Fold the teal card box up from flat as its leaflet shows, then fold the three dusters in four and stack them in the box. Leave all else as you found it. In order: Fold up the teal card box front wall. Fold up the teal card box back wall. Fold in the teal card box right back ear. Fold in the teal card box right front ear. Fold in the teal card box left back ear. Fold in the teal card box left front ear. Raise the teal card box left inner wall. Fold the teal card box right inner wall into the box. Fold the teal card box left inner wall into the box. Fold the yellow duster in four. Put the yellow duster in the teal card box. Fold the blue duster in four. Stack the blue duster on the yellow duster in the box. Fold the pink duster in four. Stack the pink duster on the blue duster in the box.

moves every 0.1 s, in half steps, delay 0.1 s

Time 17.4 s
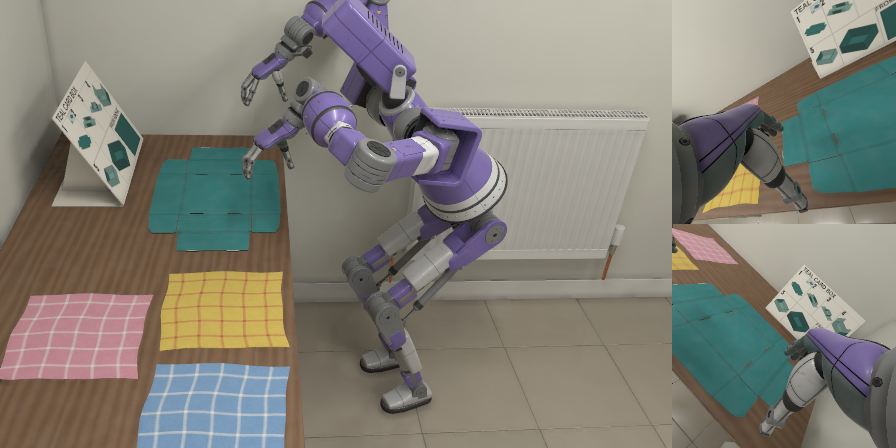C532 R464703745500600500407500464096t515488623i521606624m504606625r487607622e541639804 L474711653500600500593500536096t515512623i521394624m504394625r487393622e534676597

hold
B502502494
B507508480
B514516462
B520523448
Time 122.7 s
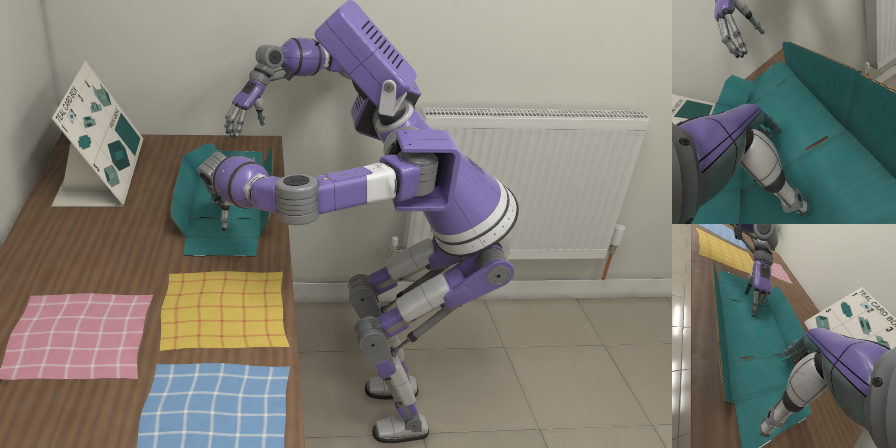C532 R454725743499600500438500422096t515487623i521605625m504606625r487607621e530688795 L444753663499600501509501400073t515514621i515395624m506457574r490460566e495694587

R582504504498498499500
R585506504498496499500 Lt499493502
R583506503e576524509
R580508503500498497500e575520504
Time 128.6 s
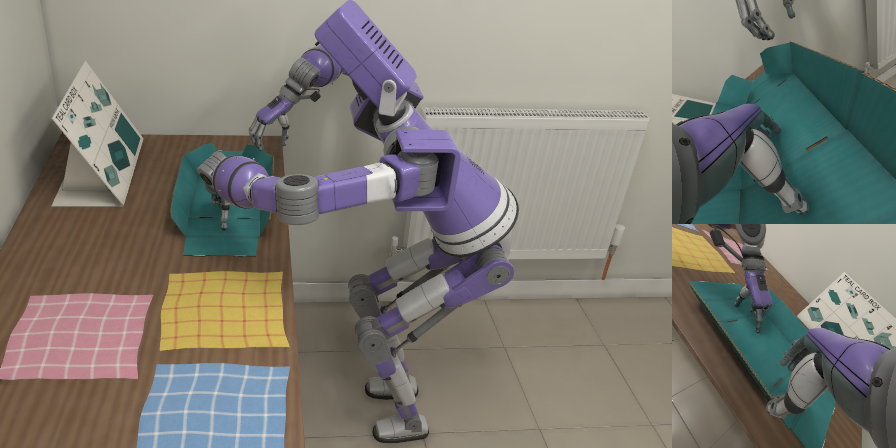C532 R471725715500600500410500457055t515511625i521581626m504581625r487581622e528685794 L444753663499600501509501400073t515514621i515396624m506457574r490460566e495694587

R500508437498534499500t500501500i500499500m500500499
R499512442500534500500i500503500m500502500
R497514450500534500500
R497520460500532500500
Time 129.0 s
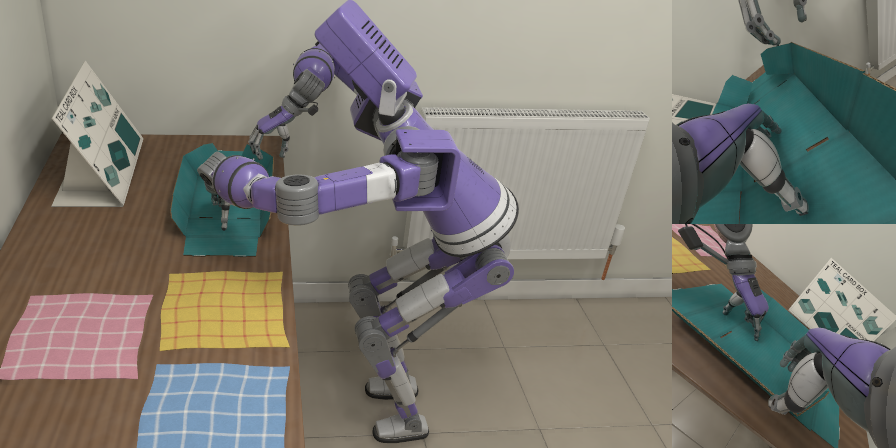C532 R472727702500600500402500480050t515515625i521579625m504580625r487581622e511678784 L444753663499600501509501400073t515515622i515396624m506457574r490460566e495694587

R495542474498522499500e451506458
R493564482498512499500e463528472
R494564491
R495548496
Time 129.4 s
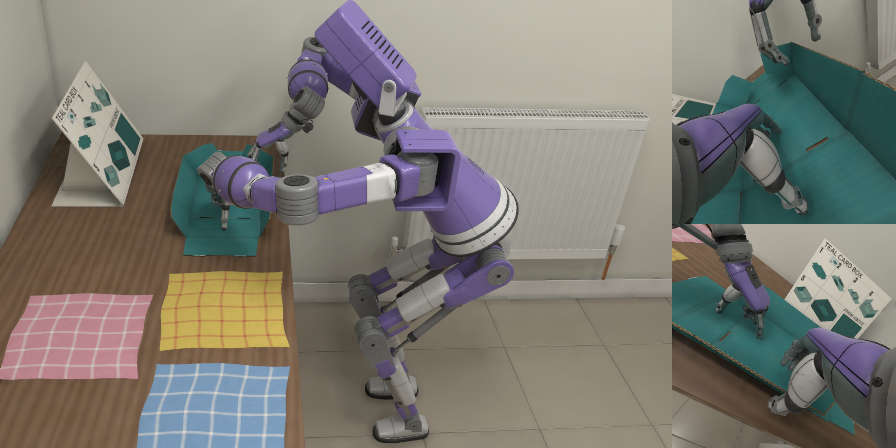C532 R471738697500600500400500494052t515514625i521580625m504580625r487581622e499679774 L444753663499600501509501400073t515514622i515396624m506457574r490460566e495694587

R497528500
R497512500
hold
Lt500494501
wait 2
Rt500503500i500498500m500498500r500498500
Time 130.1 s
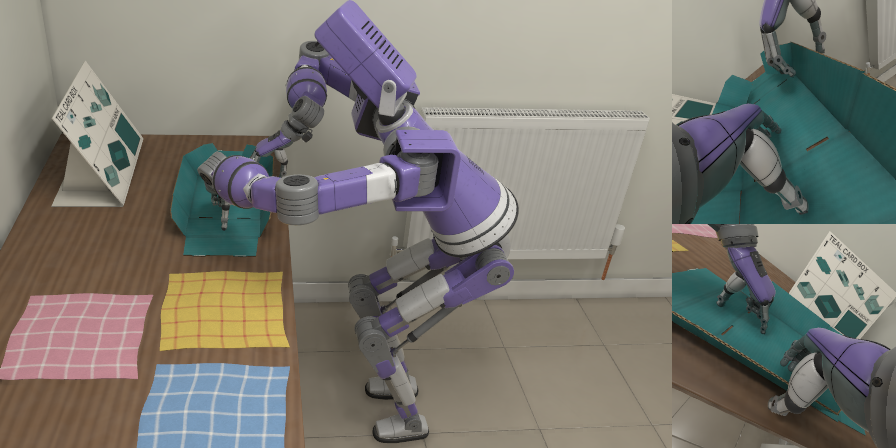C532 R471741697500600500400500494052t515514625i521580625m504580625r487581622e498681773 L444753663499600501509501400073t515514622i515396624m506457574r490460566e495694587

R496502499t500505500i500495500m500495500r500495500
R493504500t500505500r500495500
R490504500t500505500i500495500m500495500r500495500
R490502500t500504500i500495500m500495500r500494500
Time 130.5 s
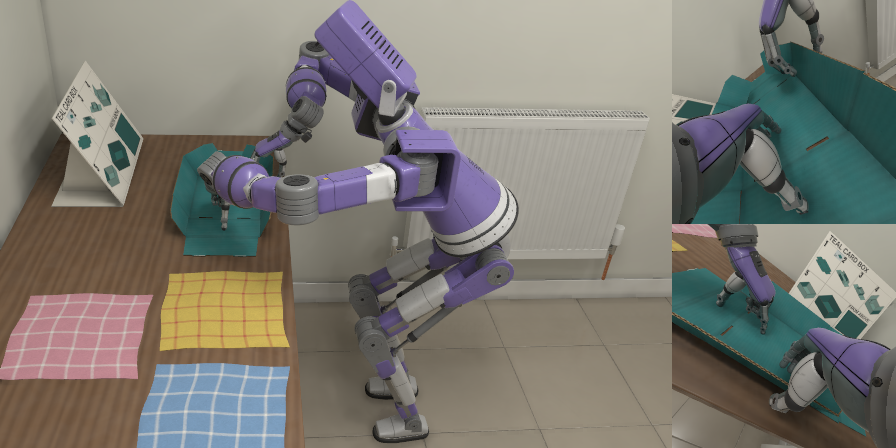C532 R470741696500600500400500494041t515519625i521575625m504575625r487576622e498681773 L444753663499600501509501400073t515514622i515396624m506457574r490460566e495694587

R490502500502500501500t500504500i500495500m500495500r500494500
R491502498t500505500i500495500m500495500r500494500
R491504498t500505500i500495500m500495500r500494500
R490504500t500505500i500495500m500495500r500494500
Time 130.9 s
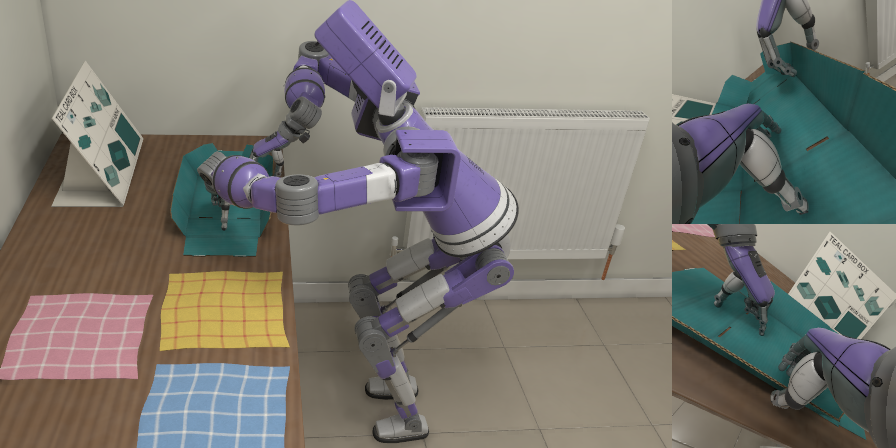C532 R469741696499600500400500494031t515524625i521569625m504569625r487569622e497681773 L444753663499600501509501400073t515514622i515396624m506457574r490460566e495694587

R490502500t500505500i500495500m500495500r500494500
R490502500t500501500i500495500m500495500r500494500
R490502500i500495500m500495500r500494500
R490504500i500495500m500495500r500494500
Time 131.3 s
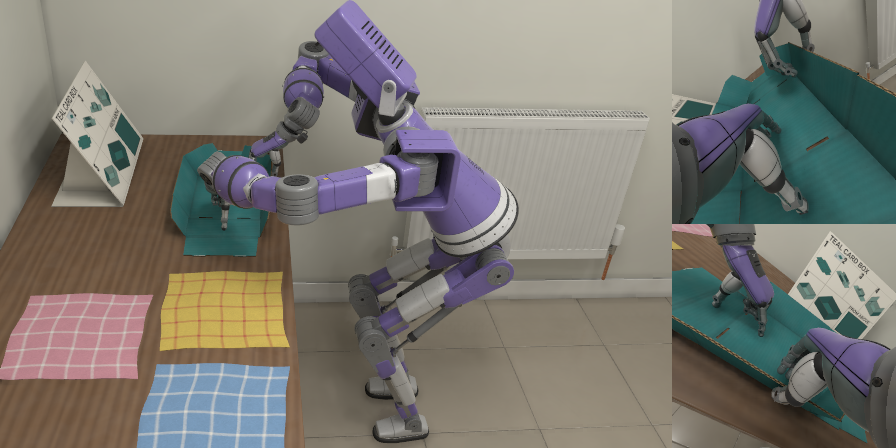C532 R467742696499600500400500494021t515526625i521562625m504562625r487560622e497681773 L444753663499600501509501400073t515514622i515396624m506457574r490460566e495694587

Ri500495500m500495500r500494500
R494502501i500495500m500495500r500494500
R496502499i500494500m500495500r500494500
Ri500494500m500495500
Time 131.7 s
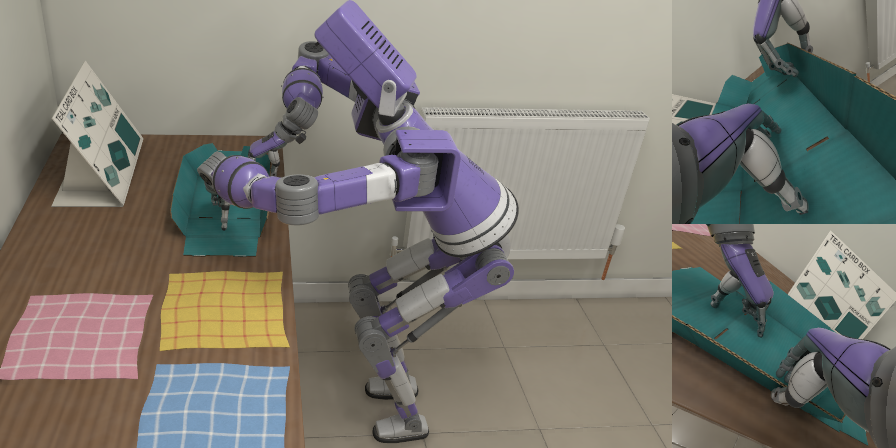C532 R466742696499600500400499494016t515526625i521557626m504557625r487554622e497681773 L444753663499600501509501400073t515514622i515396624m506457574r490460566e495694587

Ri500494500m500495500
Rt500509498i500498498m500500499r500498499
Rt501516496i499495497m500499498 Lt500493501
Rt502522493i499493495m500498497
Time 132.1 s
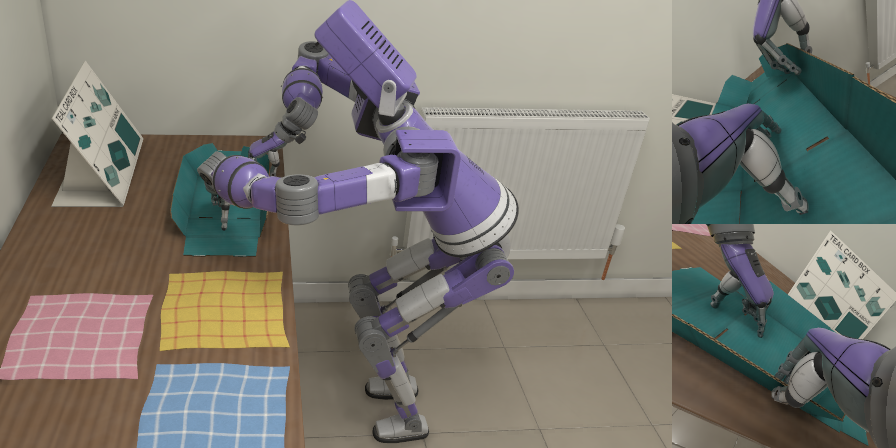C532 R466742696499600500400499494004t515532624i521550624m504553624r487550621e497681773 L444753663499600501509501400073t515514622i515396624m506457574r490460566e495694587

Rt502519494i500493497m500497498 Lt500493502
Ri500491497m501496499r501497499
R497504500r501496498
R497508500t502516494i499489495m500496499
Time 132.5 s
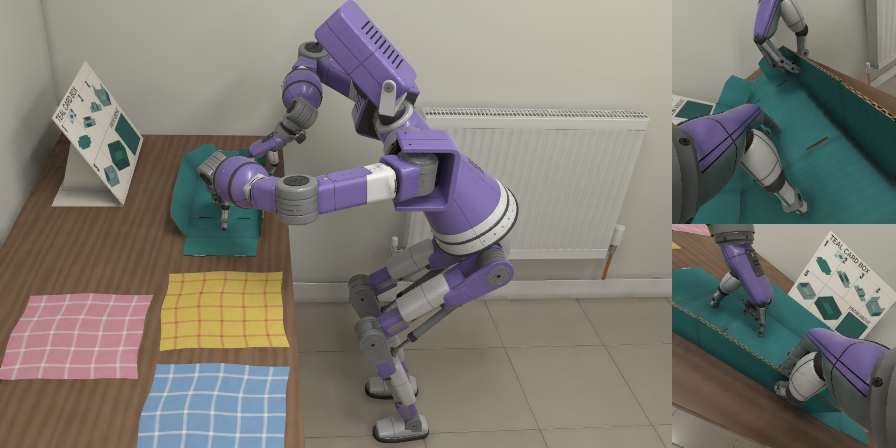C532 R466742696499600500400499494000t515536623i521549624m505550623r488550621e497681773 L444753663499600501509501400073t515515622i515396624m506457574r490460566e495694587

R497512500t502517494m500496499
R498512499i498490496 Lt500493501
Rt501518494r500498499
hold
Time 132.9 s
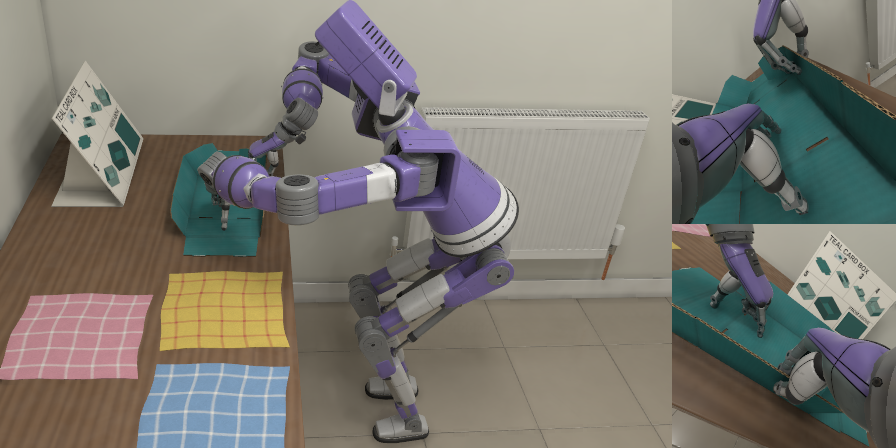C532 R466742696499600500400499494000t515535623i521548624m504549624r488549621e497681773 L444753663499600501509501400073t515514622i515396624m506457574r490460566e495694587

Lt500493502
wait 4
R497510500
Lt500494501
hold
R497508500
Rt503521492i499489495 L501526496t501493502
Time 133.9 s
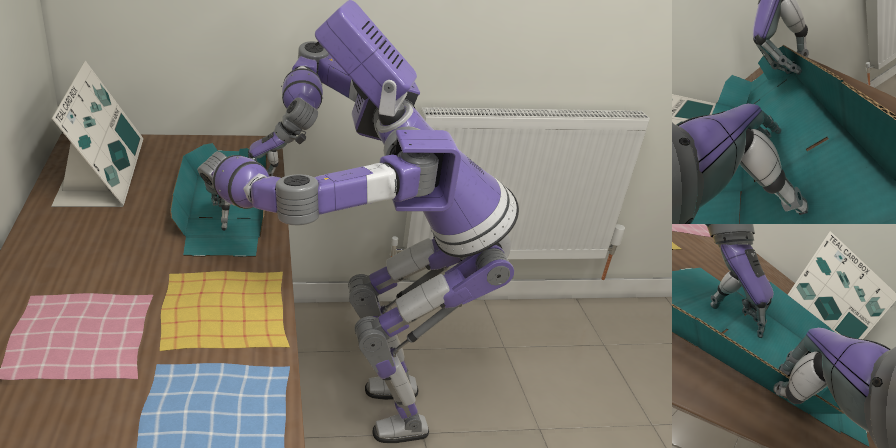C532 R466742696499600500400499494000t515535624i521548624m504549624r487549621e497681773 L444753663499600501509501400073t515514622i515396624m506457574r490460566e495694587

Rt504528487i498485492m500495497 L501518496
Rt504529487m500494497 L501504496
R496508499t504530487i497483492m500493497r501497499 L501484496
R493508500 L502462497
R493508500 L500444500t500502500i500499500
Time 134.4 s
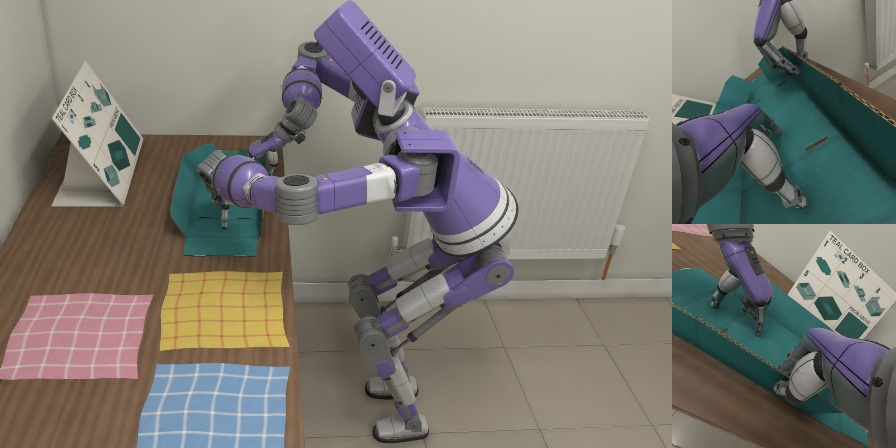C532 R465742696499600500400499494000t515536624i521548624m503548624r487549621e497681773 L444751662500600500509500400061t515508624i516407627m506457574r490460566e495693586

R494510501 L499440502t500504500i500489498e504462498
R494510501 L500450500t499504499i499488497
L500464500i500491498
R497510500 L497480500i500496499
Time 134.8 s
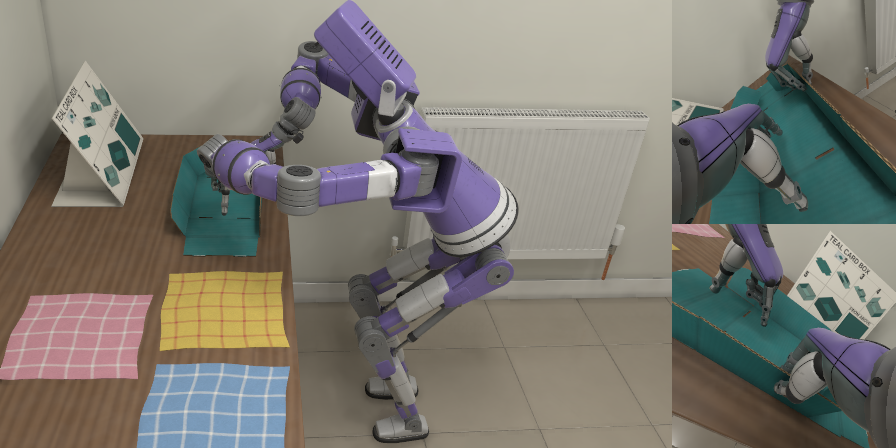C532 R464742696499600500400499494000t515536624i520548625m503549624r488549621e497681772 L444741662499600500509500400069t515512623i516398625m506457574r490460566e495687586

L497494500
Lt501501500
hold
hold
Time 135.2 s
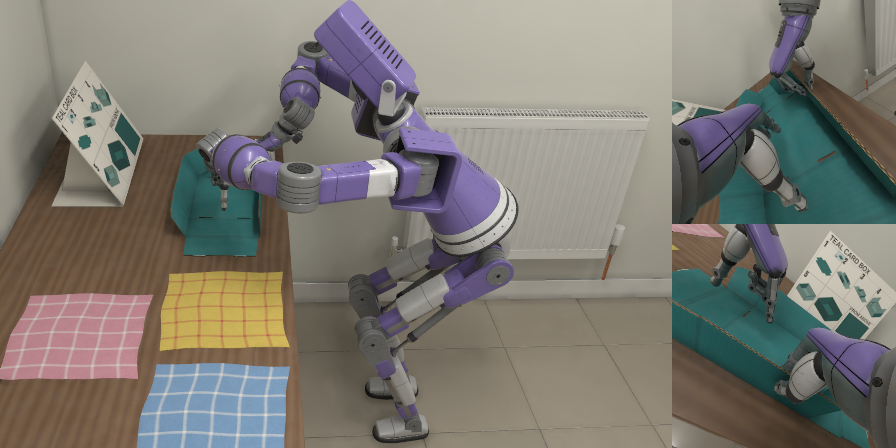C532 R464742696499600500400499494000t515536623i520548625m503549624r488549621e497681772 L444738662500600500509500400072t515513623i516395624m506457574r490460566e495686586

hold
hold
Ri499482491m502492496r500497499 L497502500
hold
hold
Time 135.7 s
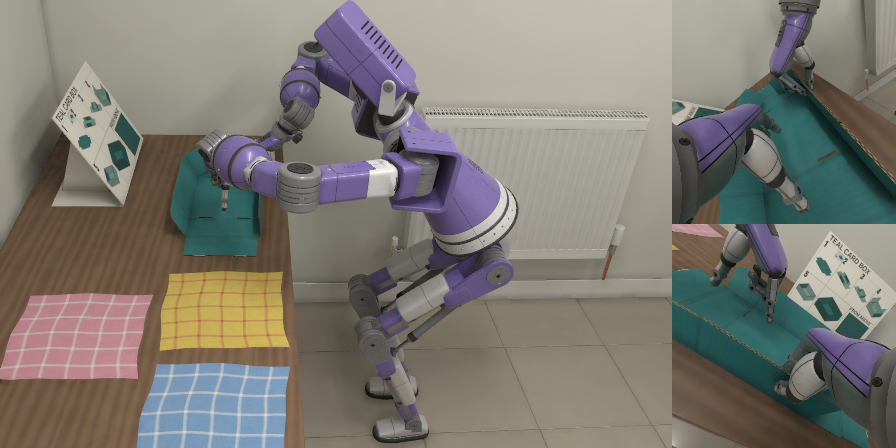C532 R464742696499600500400499494000t515536624i521548625m504548624r487549621e497681772 L444738662500600500509500400072t516513623i516395624m506457574r490460566e495686587

hold
L491490488500494500500
L482476474500486500500
L470460460500476500500
L462454451500468500500
